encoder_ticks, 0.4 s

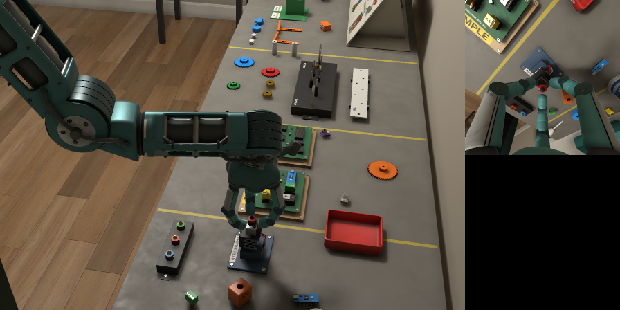R joints -16 22 66 39 -91 86, 460 176 96, 0 -1 -100, 32 -95 1, 28, tips 0 -22 152, 19 11 153, -20 11 153. Torso joints 842. Base. Camera 616 -597 839, -19 77 -61, 97 24 0
1871,2293,2802,2494,1016,3030,28,0,-22,152,19,11,153,-20,11,153,842,0,0,2048

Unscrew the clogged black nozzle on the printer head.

1828,2172,2984,2337,1333,3605,28,0,-22,152,19,11,152,-20,12,153,842,0,0,2048
